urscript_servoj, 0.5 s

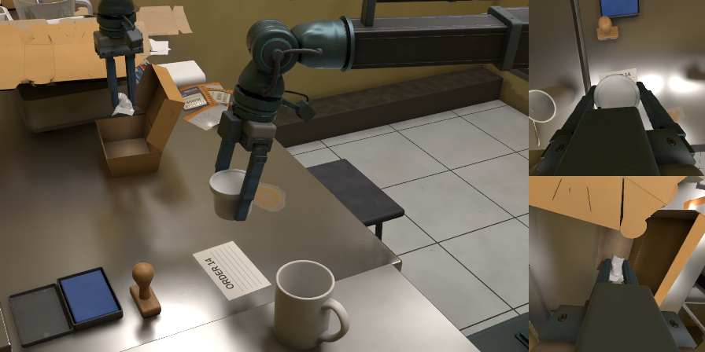R joints 18 229 229 0 -90 73, 867 -442 1014, 0 0 -100, -100 2 0, 21. L joints -17 140 203 -4 -76 17, 825 -47 1023, 26 0 -97, 0 -100 0, 72. Torso joints 765. Camera 1178 719 1595, -40 -75 -53, -89 45 3
servoj([0.3199, 0.229, 0.229, -0.0049, -1.5700, 1.2743]) # right
rq_move(187) # right
servoj([-0.2955, 0.140, 0.203, -0.0785, -1.3186, 0.3046]) # left
rq_move(26) # left
set_torso([0.765])

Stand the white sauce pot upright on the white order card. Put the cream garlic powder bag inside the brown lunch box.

rq_move(191) # right
servoj([-0.2947, 0.140, 0.203, -0.0783, -1.3186, 0.3038]) # left
rq_move(41) # left
set_torso([0.717])
